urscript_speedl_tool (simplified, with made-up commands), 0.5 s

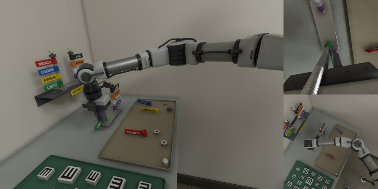R -203 334 543, 4 99 16, 97 0 -25, 15. Camera 381, -2 38 92, 100 5 0

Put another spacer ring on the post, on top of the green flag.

speedl(in_tool([-0.059, 0.093, -0.084, 0.04, 0.12, -0.18]), a=5)
rq_move(167)
